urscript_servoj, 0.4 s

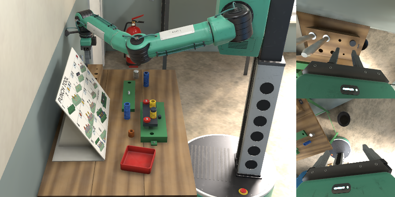R joints 113 55 -92 118 -71 98 -115, 478 -243 336, 0 0 -100, 0 -100 0, 110. L joints 74 13 -69 58 68 -96 50, 746 95 106, -1 0 -100, 17 -99 0, 41. Torso joints 652. Base. Camera 233 1751 962, 11 -84 -53, -99 -14 2
servoj([1.9661, 0.9524, -1.6053, 2.0621, -1.2336, 1.7133, -2.0114]) # right
rq_move(0) # right
servoj([1.2932, 0.2273, -1.2113, 1.0047, 1.1860, -1.6674, 0.8761]) # left
rq_move(161) # left
set_torso([0.652])
set_base([0.000, 0.000, 0.0000])

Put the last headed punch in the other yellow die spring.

servoj([1.9665, 0.9513, -1.6048, 2.0626, -1.2324, 1.7131, -2.0096]) # right
servoj([1.3066, 0.1237, -1.2176, 0.8175, 1.1634, -1.6107, 0.8037]) # left
set_base([0.000, 0.000, 0.0004])
